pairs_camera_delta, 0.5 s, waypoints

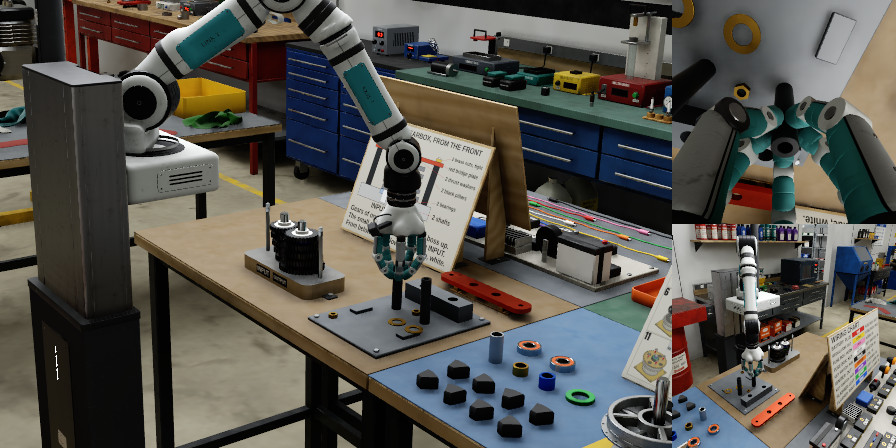R 130 100 2100, -2 95 31, 1 -31 95, 15, tips 0 -14 146, 15 -5 146, 10 13 146, -10 13 146, -14 -5 146. Base. Camera 817, 2 -95 -31

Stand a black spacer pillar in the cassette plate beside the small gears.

position x=-3 y=-91 z=-25 rotation rx=+0.0 ry=-0.4 rz=-0.3 grip=-15 thumb thumb_x=+0 thumb_y=+16 thumb_z=-9 index index_x=-20 index_y=+6 index_z=-14 middle middle_x=-14 middle_y=-19 middle_z=-15 ring ring_x=+14 ring_y=-17 ring_z=-14 little little_x=+22 little_y=+8 little_z=-15 | base forward=+0 left=+0 turn_left=+0.0
